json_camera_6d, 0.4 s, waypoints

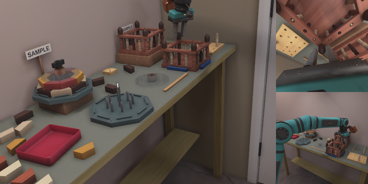R 192 -270 1420, -2 81 59, -88 27 -40, 31. Camera 1324, -9 -91 -41
{"arm": {"position": [0.192, -0.270, 1.420], "rotation": [0.483, 0.525, -0.701, -0.876, 0.267, -0.402], "gripper": 0.031}}

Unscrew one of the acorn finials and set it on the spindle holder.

{"arm": {"position": [0.191, -0.269, 1.419], "rotation": [-0.354, 0.617, -0.703, -0.916, -0.077, 0.393], "gripper": 0.031}}
